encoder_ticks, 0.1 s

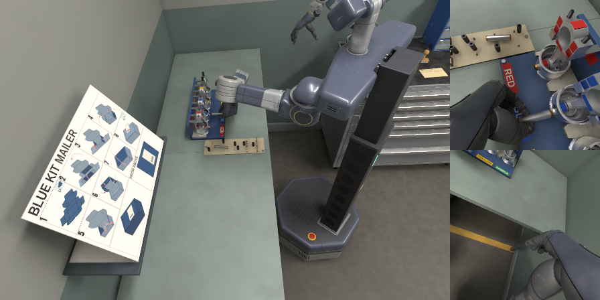R joints 74 81 -56 97 86 -103 -6, 421 -367 242, -23 -11 -97, 87 41 -26, 96, tips 15 -12 123, 21 106 124, 4 106 125, -13 107 122, -28 104 102. L joints 17 93 -120 76 78 -79 -149, 575 177 40, 65 2 -76, 57 -67 47, 2, tips 14 -36 124, 16 -60 125, 6 -45 62, -10 -43 56, -22 -42 51. Torso joints 590. Base. Camera -249 936 1074, 47 -43 -77, -75 -66 -9
2889,2965,1412,3149,3026,880,1978,96,15,-12,123,21,106,124,4,106,125,-13,107,122,-28,104,102,2241,3109,688,2911,2937,1152,348,2,14,-36,124,16,-60,125,6,-45,62,-10,-43,56,-22,-42,51,590,0,0,2048

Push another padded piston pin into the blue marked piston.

2889,2965,1412,3149,3026,880,1978,96,15,-12,123,21,106,124,4,106,125,-13,107,122,-28,104,102,2236,3108,684,2907,2931,1145,370,0,17,-51,119,18,-45,120,6,-45,63,-10,-43,55,-22,-42,51,590,0,0,2048
